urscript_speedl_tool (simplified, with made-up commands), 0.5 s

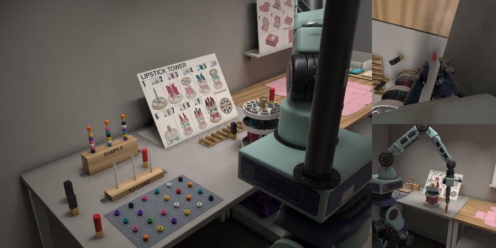R 458 546 1221, -1 100 -1, 94 1 -34, 34. Base. Camera 1408, -1 43 90, 100 3 0

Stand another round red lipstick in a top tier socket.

speedl(in_tool([-0.001, 0.001, 0.028, 0.00, 0.00, 0.00]), a=5)
rq_move(192)
set_base([0.000, 0.000, 0.000])
